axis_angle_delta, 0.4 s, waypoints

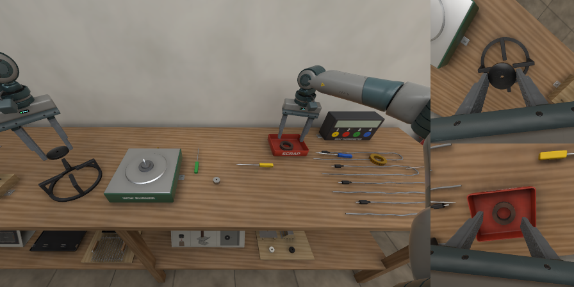R 644 -496 65, 0 0 -100, 50 87 0, 80. L 670 366 160, 0 0 -100, -50 87 0, 58. Base. Head -15 40. Camera 138 -22 545, 74 -19 -65, -25 -97 0

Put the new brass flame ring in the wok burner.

right position: -1.8 -3.7 3.2; rotation: 0.00 0.01 -1.00 19.6
left position: 0.0 0.0 0.0; gripper: 4.9
base: 0.0 0.0 0.0
head: 0.1 0.0
